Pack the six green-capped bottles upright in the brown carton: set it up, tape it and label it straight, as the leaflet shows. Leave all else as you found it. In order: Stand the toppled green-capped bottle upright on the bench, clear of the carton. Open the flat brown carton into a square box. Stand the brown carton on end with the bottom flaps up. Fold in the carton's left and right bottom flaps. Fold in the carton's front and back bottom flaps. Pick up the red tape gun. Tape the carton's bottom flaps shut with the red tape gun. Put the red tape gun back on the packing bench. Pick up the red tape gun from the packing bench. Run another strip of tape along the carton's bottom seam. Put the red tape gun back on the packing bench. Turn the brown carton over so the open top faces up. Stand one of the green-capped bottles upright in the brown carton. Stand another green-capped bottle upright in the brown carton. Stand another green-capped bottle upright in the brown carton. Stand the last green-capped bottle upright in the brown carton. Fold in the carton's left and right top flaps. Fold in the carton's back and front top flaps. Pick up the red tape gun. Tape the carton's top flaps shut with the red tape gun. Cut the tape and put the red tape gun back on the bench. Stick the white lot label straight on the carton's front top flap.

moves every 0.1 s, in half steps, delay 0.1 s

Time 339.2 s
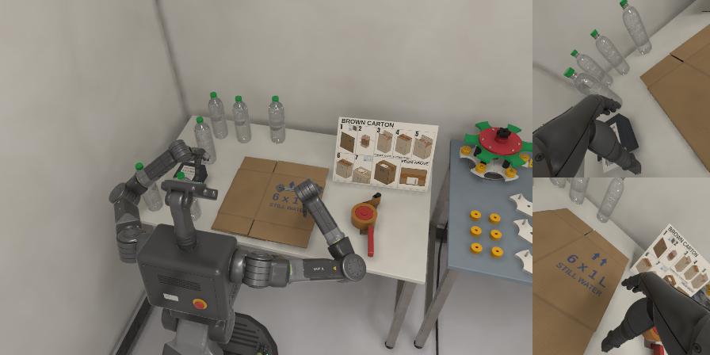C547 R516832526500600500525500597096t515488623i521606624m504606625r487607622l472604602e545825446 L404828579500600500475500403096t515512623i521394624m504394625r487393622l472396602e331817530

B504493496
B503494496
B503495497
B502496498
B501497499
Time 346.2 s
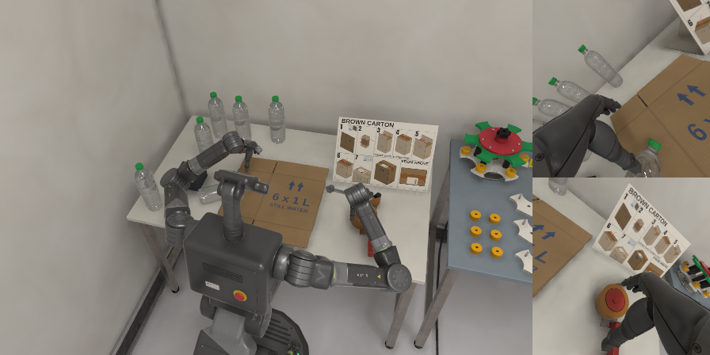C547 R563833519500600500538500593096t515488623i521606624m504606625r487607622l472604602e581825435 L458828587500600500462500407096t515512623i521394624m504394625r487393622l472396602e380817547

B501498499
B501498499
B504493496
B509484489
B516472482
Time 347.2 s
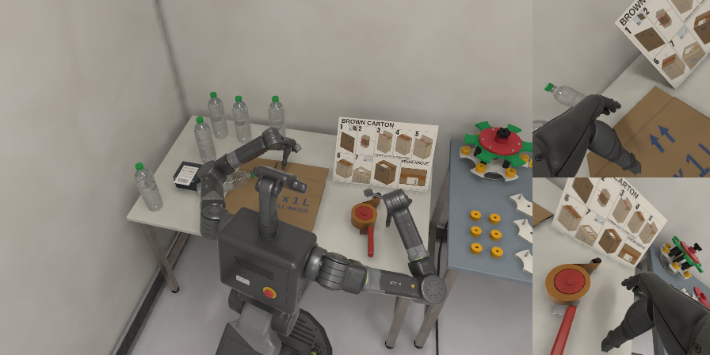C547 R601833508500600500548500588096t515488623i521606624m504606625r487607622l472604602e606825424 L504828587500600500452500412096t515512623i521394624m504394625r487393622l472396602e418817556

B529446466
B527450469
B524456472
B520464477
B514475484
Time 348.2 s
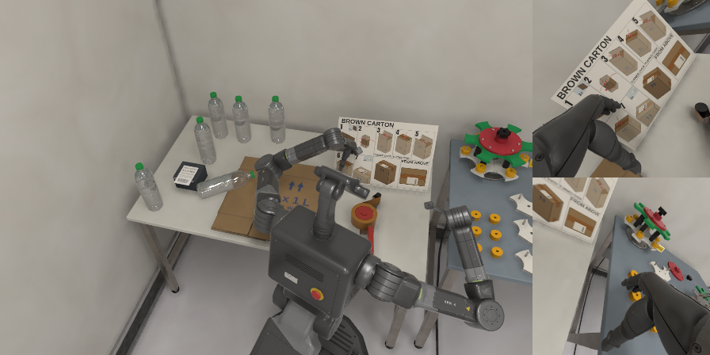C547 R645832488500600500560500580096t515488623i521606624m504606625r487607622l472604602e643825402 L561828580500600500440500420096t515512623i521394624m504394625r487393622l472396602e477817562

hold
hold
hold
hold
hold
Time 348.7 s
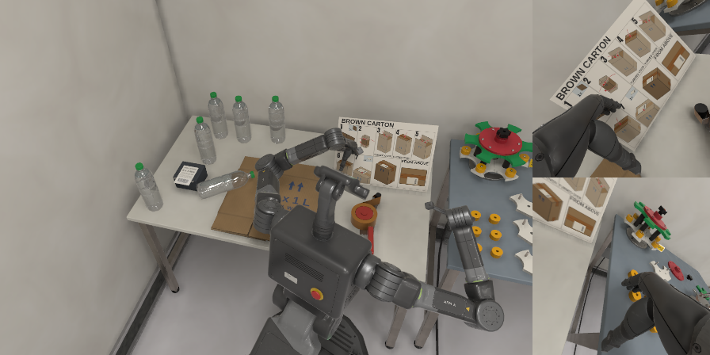C547 R646833488500600500560500580096t515488623i521606624m504606625r487607622l472604602e643825402 L562828580500600500440500420096t515512623i521394624m504394625r487393622l472396602e477817562

hold
Li501500500r500516501l500505502
Li502500500m501500500r500543492l502529507
Lm502500500r502563465l506558492
Li502500500r503550448l507559464
Lr502524456l505536452
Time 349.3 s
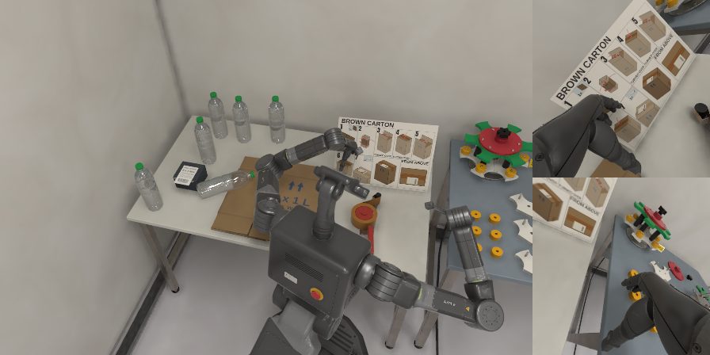C547 R646832488500600500560500580096t515488623i521606624m504606625r487607622l472604602e643825402 L562828580500600500440500420096t515512623i523395624m505394625r488437613l474426609e477817562

Ll502509467
Ll500499486
L499496502t500499500i500504501m500502500r500499496l500499496
L485480530500498500500t500493501i500510501m500507500
L468458562501494498500t500489501i500514501m500512500
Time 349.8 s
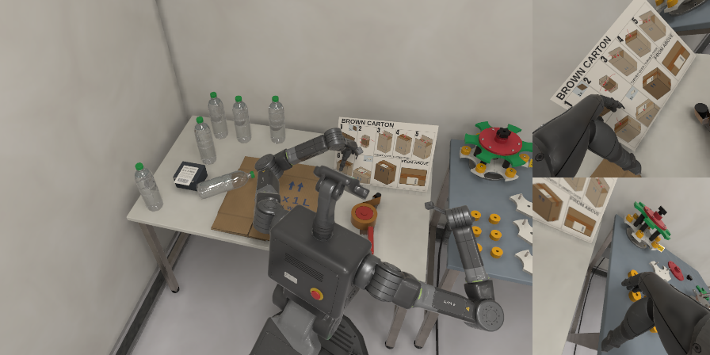C547 R646832488500600500560500580096t515488623i521606624m504606625r487607622l472604602e643825402 L562828580500600500440500420096t515512623i524395625m506394625r490460568l479461561e477817562

L456446583501492498500t500485501i500512500m500512500
L453442586501492498500t500487500i500511500m500512500
L450444584501492498500t500488500i500509500m500512500
L447444581503490500500t500493500i500504500m500506500
L444446579503490500500t500495500i500503500m500505500
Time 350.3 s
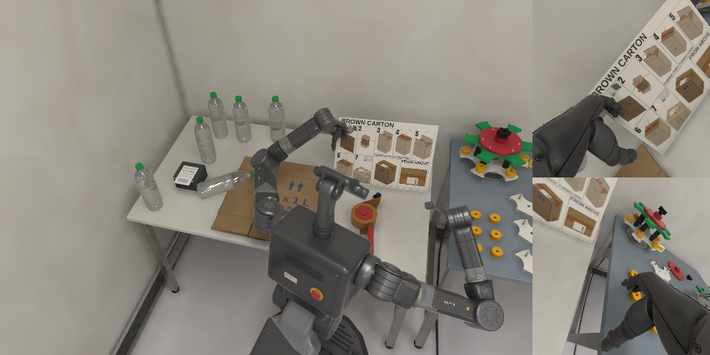C547 R646832488500600500560500580096t515488623i521606624m504606625r487607622l472604602e643825402 L552815600501600500445501416066t515494624i524415626m506412625r490460566l478461560e473809563

L440444578504492498500t500497500i500501500m500501500l500500499
R498498499 L437444578504492498500t500492500i500504500m500504500r500500498l500500498
L437446575503490500500t499500500i500500499m501500500r500500499l501500500
L434446572501490498500t500501500i500501500m500502500r501500500
L434446570503490500500i500499500r500500501e497454500
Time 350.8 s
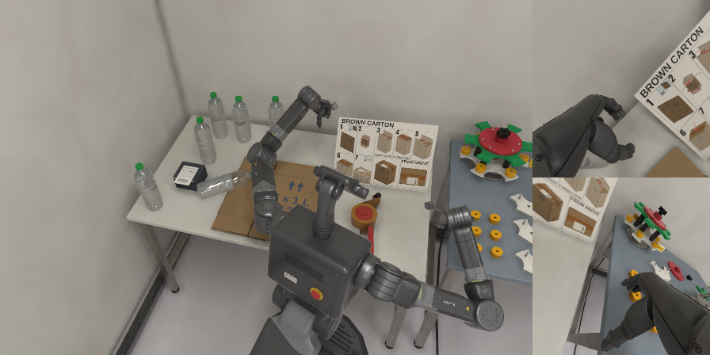C547 R646832488500600500560500580096t515488623i521606624m504606625r487607622l472604602e643825402 L536801621501600502453502412053t515486624i524419625m506417625r490460565l478461559e471800564

L432446568503490500500m500501500e503450500
L431444570504490498500e508446499
L431446570504490498500
L432448565503490500500
L454462542503494500500
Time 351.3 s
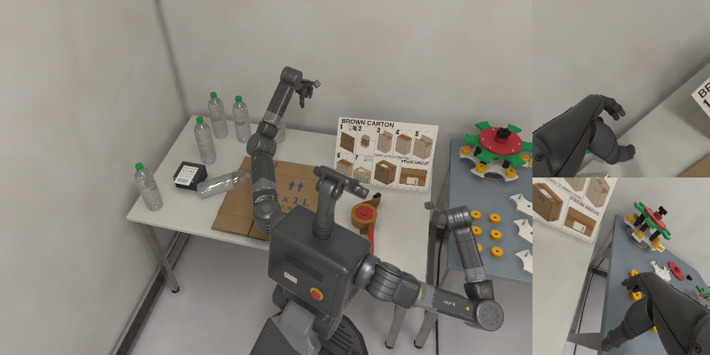C547 R646833488500600500560500580096t515488623i521606624m504606625r487607622l472604602e643825402 L518788640502600504461504408056t515489624i524418625m506418625r490460566l479461560e472786564

L481482516
hold
hold
hold
hold
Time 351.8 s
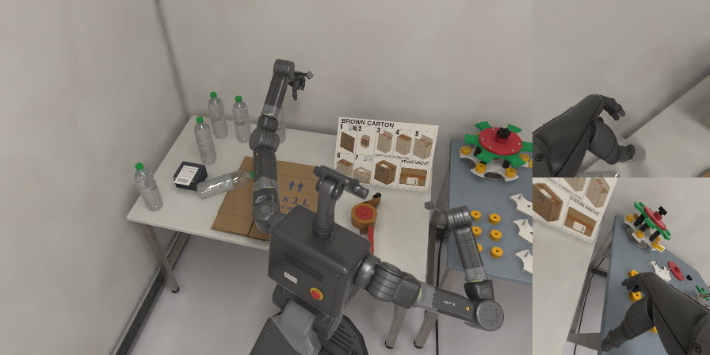C547 R646833488500600500560500580096t515488623i521606624m504606625r487607622l472604602e643825402 L512783646502600505463505407056t515489624i524418625m506418625r490460566l479461560e475780563

L498496496
hold
L498496496
hold
hold
L470520480500488500500t500499500i500501500m500501500
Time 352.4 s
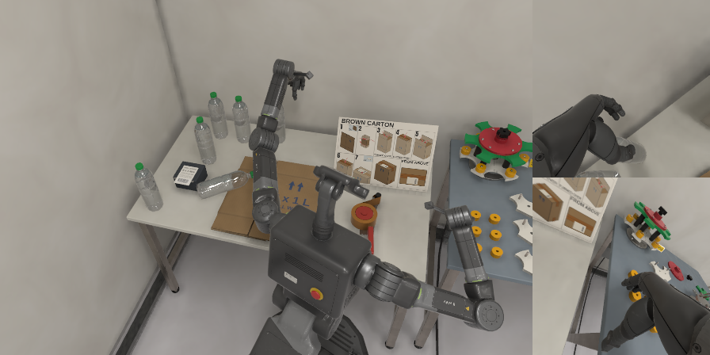C547 R646832488500600500560500580096t515488623i521606624m504606625r487607622l472604602e643825402 L512783646502600505463505407056t515489624i524418625m506418625r490460566l479461560e474780563

L440544460499478502500
L420558449497474500500
L419558444497474497500
L420560443497472500500e394548468
L424560441497472500500
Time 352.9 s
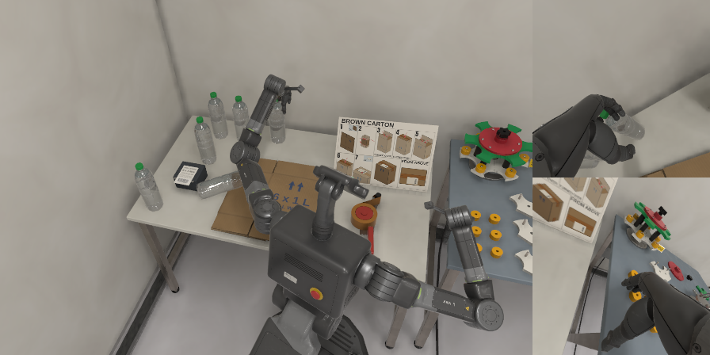C547 R646832488500600500560500580096t515488623i521606624m504606625r487607622l472604602e643825402 L495796635501600504482505402054t515488624i524419625m506419625r490460566l479461560e454795561

L425562440497474500500
L425560440496476499500
L424560438496476499500
L425560437497476500500
L428560434497476500500
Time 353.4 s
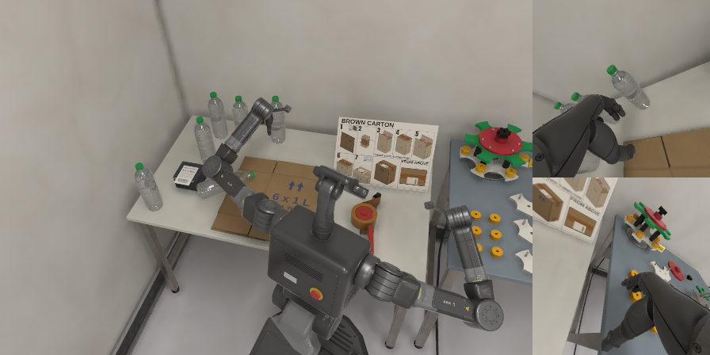C547 R646832488500600500560500580096t515488623i521606624m504606625r487607622l472604602e643825402 L476812619501600503506503400054t515488624i524419625m506419625r490460566l479461560e427800547

L430558434497476500500
L433556430497476500500
L434558429497476500500e449434415
L436556427497478500500e460444420
L438554427497478500500e469452425
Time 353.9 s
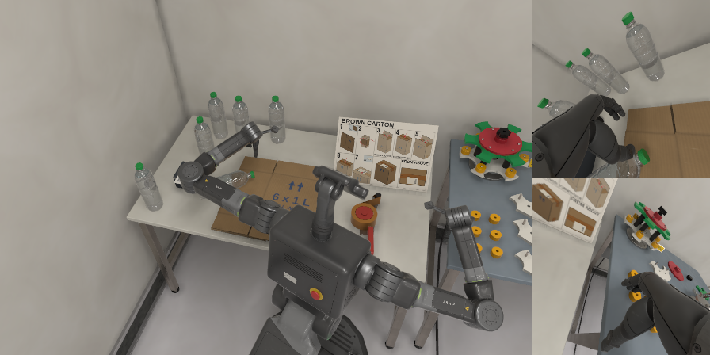C547 R646832488500600500560500580096t515488623i521606624m504606625r487607622l472604602e643825402 L458829601500600501527501404054t515488624i524419625m506419625r490460566l479461560e408785524

L459536450497484500500
L484514479
L500500497
L502498501
hold
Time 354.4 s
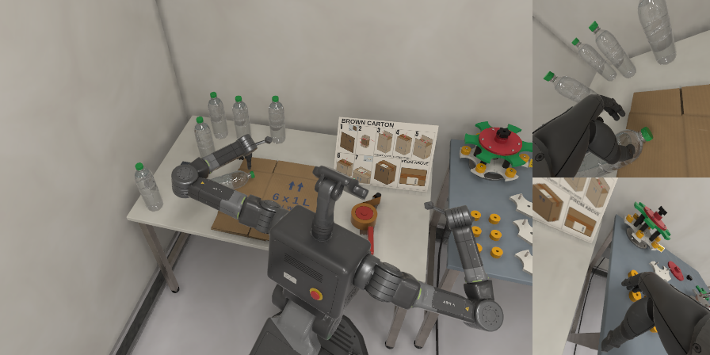C547 R646832488500600500560500580096t515488623i521606624m504606625r487607622l472604602e643825402 L451835592500600500536500407054t515488624i524419625m506419625r490460566l479461560e404778513

hold
hold
L502498501
hold
hold
hold
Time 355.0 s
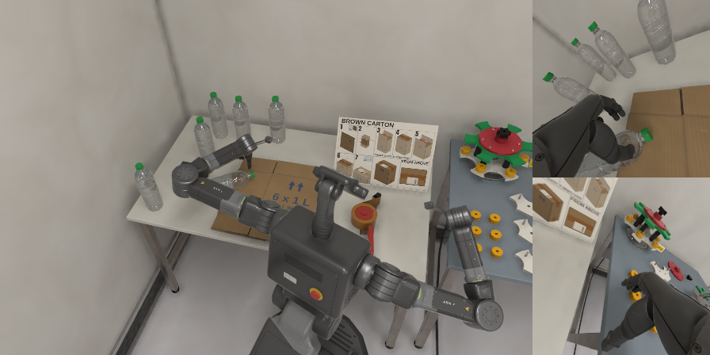C547 R646832488500600500560500580096t515488623i521606624m504606625r487607622l472604602e643825402 L451835593500600500536500407054t515488624i524419625m506419625r490460566l479461560e404779513

L501540498501500498500
L504582498
L504588498500502500500
L501568498
L501554498
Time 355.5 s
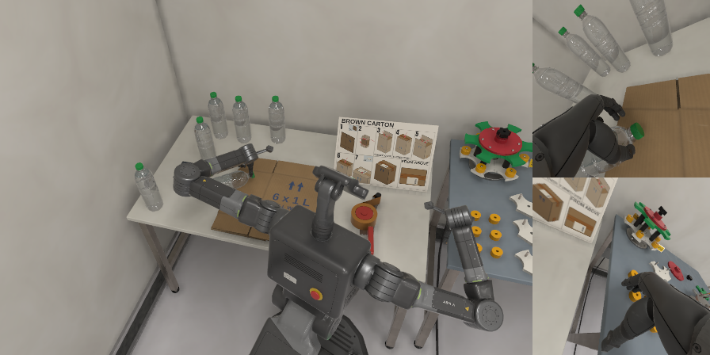C547 R646832488500600500560500580096t515488623i521606624m504606625r487607622l472604602e643825402 L451850593500600500535500406054t515488624i524419625m506419625r490460566l479461560e405779516

L501544498
L500524500
hold
L500498497
Lt500497500i500503500m500503500
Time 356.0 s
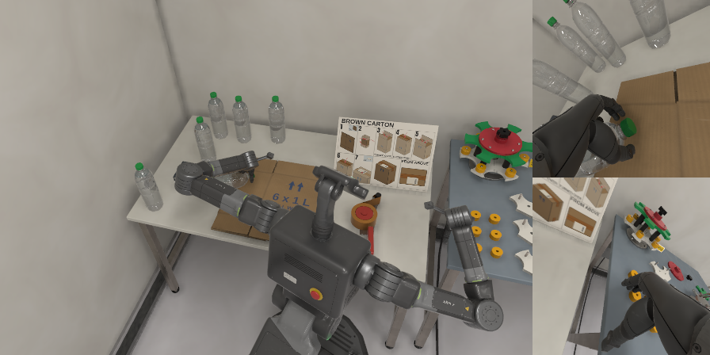C547 R646832488500600500560500580096t515488623i521606624m504606625r487607622l472604602e643825402 L451858593500600500535500406054t515488624i524419625m506419625r490460566l479461560e406781519

Lt500495500i500505500m500505500
Li500505500m500505500
Lt500496500i500505500m500505500
Lt500496500i500505500m500505500
Lt500496500i500505500m500505500
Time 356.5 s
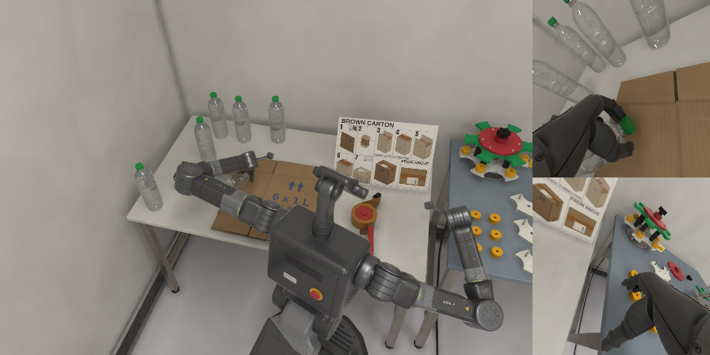C547 R646832488500600500560500580096t515488623i521606624m504606625r487607622l472604602e643825402 L451858593500600500535500406043t515483624i524425625m506425625r490460566l479461560e406781518

Lt500496500i500505500m500505500
Lt500496500i500505500m500505500
Lt500496500i500505500m500500499
Lt500496500i500505500m500499500
Lt500496500i500505500m500498500
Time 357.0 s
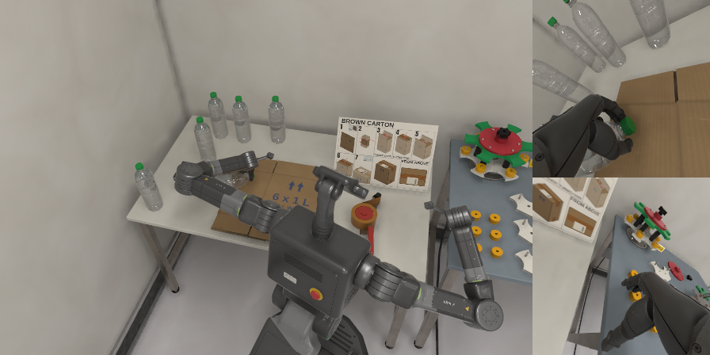C547 R646832488500600500560500580096t515488623i521606624m504606625r487607622l472604602e643825402 L451858593500600500535500406031t515477624i524432625m506429625r490460566l479461560e406781518

Lt500496500i500501500
Lt500495500
Lt500499500i500502500m500501500
Lt500492498i499506499m500505499r500500499l500500499
Lt501486495i499511497m500508497r500500497l500500497
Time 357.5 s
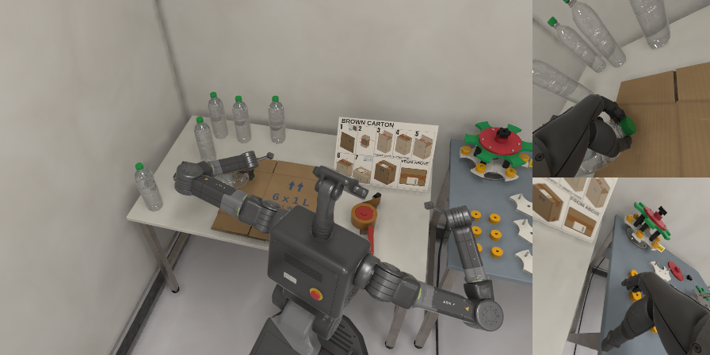C547 R646832488500600500560500580096t515488623i521606624m504606625r487607622l472604602e643825402 L451858593500600500535500406027t516473625i524434626m506428625r490460566l479461560e406781518

Lt501480493i498512496m500510496
Lm499508497r500500497
Lt502481494i498512496m499508498r500500497l501499497
hold
Lr500500497
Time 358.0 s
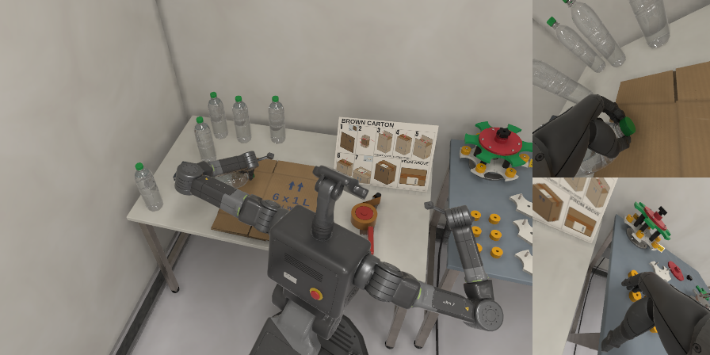C547 R646832488500600500560500580096t515488623i521606624m504606625r487607622l472604602e643825402 L451858593500600500535500406021t515471624i523436625m506433624r490460562l479460556e406781519

Lr500500497l500500498
hold
Lr500499497l500500498
L500492497
hold
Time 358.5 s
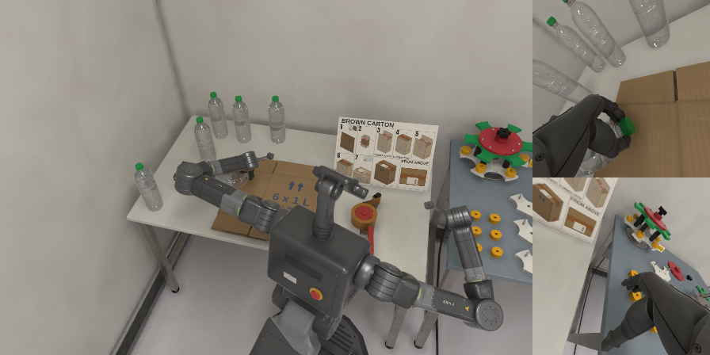C547 R646832488500600500560500580096t515488623i521606624m504606625r487607622l472604602e643825402 L451858593500600500535500406021t515471624i523436625m506433624r490460558l479460553e406781519

Lr500499499l500499499
hold
hold
L498484499r499499499l500499499
L497474497
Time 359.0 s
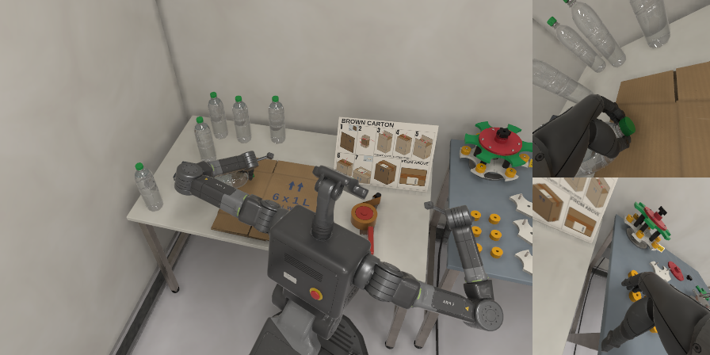C547 R646832488500600500560500580096t515488623i521606624m504606625r487607622l472604602e643825402 L451858593500600500535500406021t515470624i523436625m506433624r490458557l478459552e406781518

L494462498t503484495i499510497m500505498r499499499
L491450495t502487497m500504499r500499499
L488436495t503485496m500505498
L487430494t503482495i499511497m499506498r500499500e489488470
L482428493t503480494i499512497
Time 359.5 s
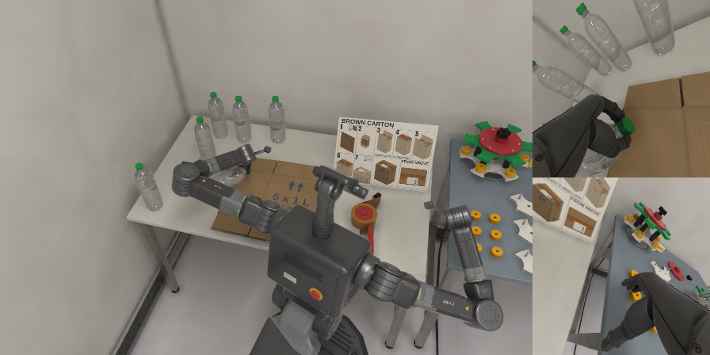C547 R646832488500600500560500580096t515488623i521606624m504606625r487607622l472604602e643825402 L449846592500600500535500406021t515471624i524436625m507433625r490457556l478458551e404778514

L479426490i498513496m499508497
L478430489
L476430488
L472432487
L469434487
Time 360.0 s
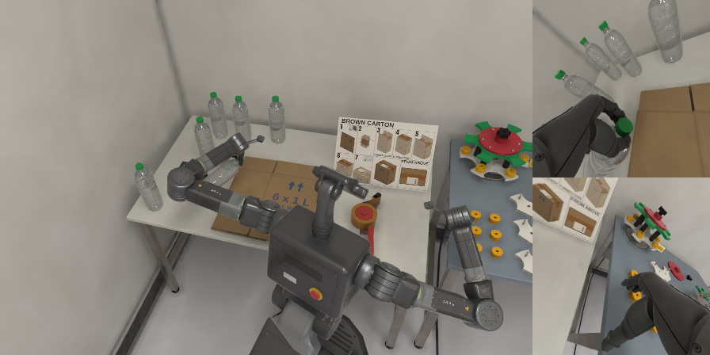C547 R646832488500600500560500580096t515488623i521606624m504606625r487607622l472604602e643825402 L443829590500600500535500406021t514471624i523437625m506433625r490457556l478458551e402774505

L465436486
L462440483
L457446482
L456452481t505479493m500506498
L450458479
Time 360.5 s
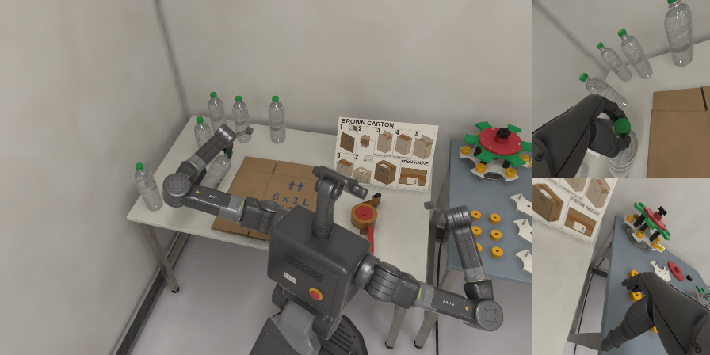C547 R646832488500600500560500580096t515488623i521606624m504606625r487607622l472604602e643825402 L432815586500600500535500406020t514471624i524437625m506435624r490457556l478458551e401770495

L446464478
L443472478
L446478478
L447486479
L453492481
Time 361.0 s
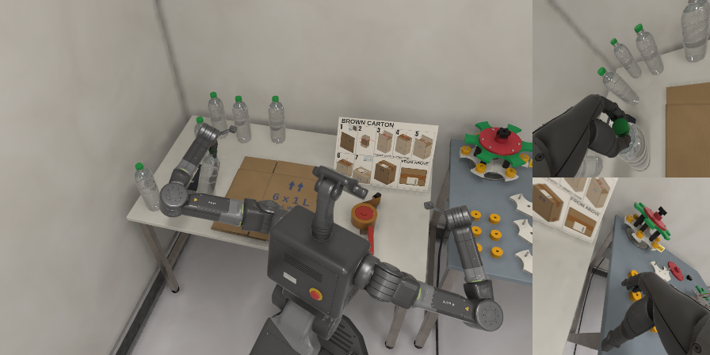C547 R646832488500600500560500580096t515488623i521606624m504606625r487607622l472604602e643825402 L417808580500600500535500406019t515470624i524437625m506435624r490457556l478458551e400769484

L457496482
L462500483
L468502489
L475504492
L482504493
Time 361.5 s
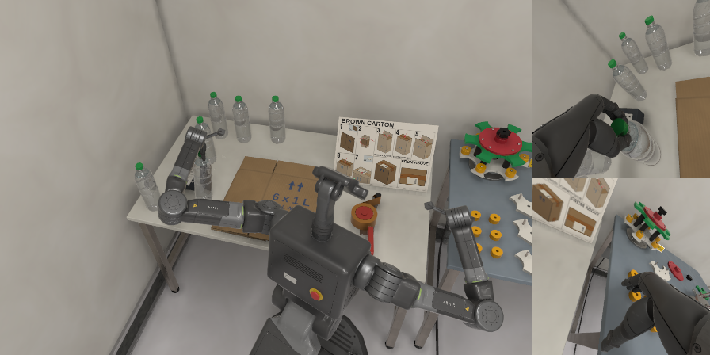C547 R646832488500600500560500580096t515488623i521606624m504606625r487607622l472604602e643825402 L407807576500600501535501406018t516469624i523438625m506434624r490457556l478458551e400771477

L488504495
Lt499489496i500505499m499507498
L500502500
Lt497512505i501495503m500496503r500503510l501503509
Lt498508504i501499502m501499503
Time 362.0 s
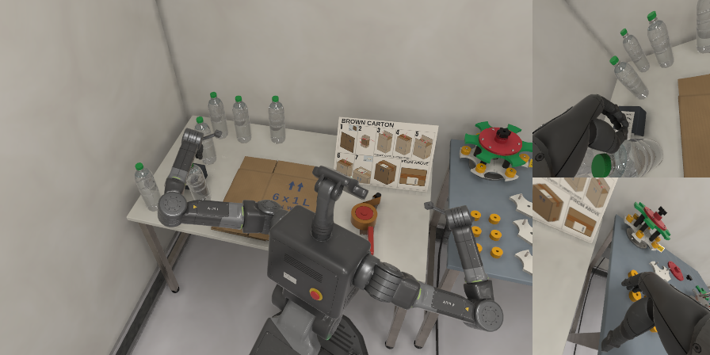C547 R646832488500600500560500580096t515488623i521606624m504606625r487607622l472604602e643825402 L404809575500600500535500406000t517456620i523446623m506442622r490457556l478458551e400772475

Lt498505504i501500502
Lt500498501i500504500m500498500
Lt500496501i500505500
Lt500495500i500505499m500497500
Lt500496500i500503500
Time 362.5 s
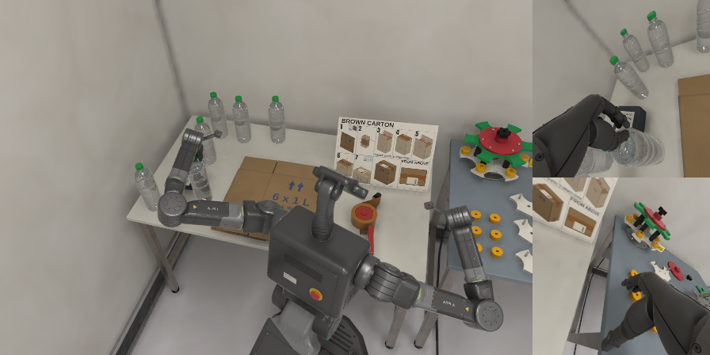C547 R646832488500600500560500580096t515488623i521606624m504606625r487607622l472604602e643825402 L404809575500600500535500406004t515461625i524447626m506437625r490460566l479461560e400772475

Lt501492497i499504498m500505499r500500499l500500499
Lt502485494i498507497m499509498r500500497l500500497
L506494502t502480491i497510496m499511497l501500497
L513486503t502490496i498506498m500504499r500500497l501499497
L512486502t501501500i499503499m501497501r500500497l501499497
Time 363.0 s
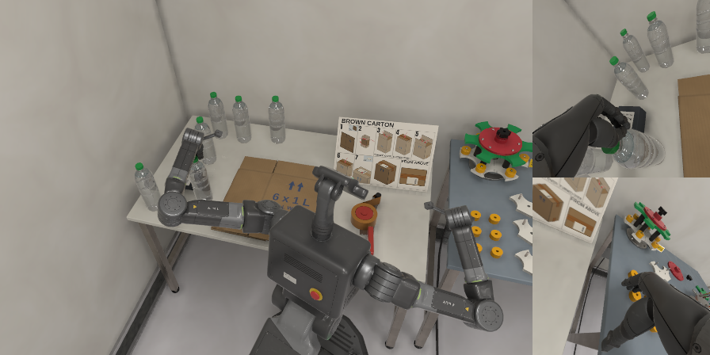C547 R646832488500600500560500580096t515488623i521606624m504606625r487607622l472604602e643825402 L405808576500600500535500406000t514452622i524449625m506444623r490460563l479461557e400772476

Lt502502501i499502499
L502498501t501502501r500500497l500500498
Lt501500500i500502500r500499498l500499499
Lr500499499
L503484500t502500500i500501500r500499501l500500501
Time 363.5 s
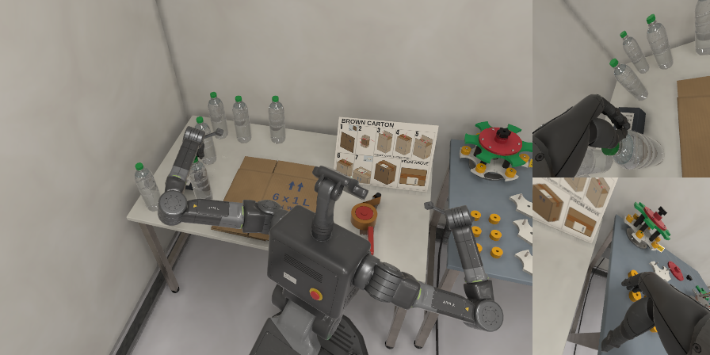C547 R646832488500600500560500580096t515488623i521606624m504606625r487607622l472604602e643825402 L406807576500600500535500406000t514456623i524449626m507441624r490459559l479460554e400771476

L506466500t502506501i500495500m500498501r500500502
L506456500t501511501i500489500m500497501r500502504l500500503
L504452501t501507501i501493501m500502501r500502504l500500503e501496511
L500452497t500507501i500493500m500499501l500500503e498504509
L492454491502500501500t500509500i499491499m500494500r500500502e496510505
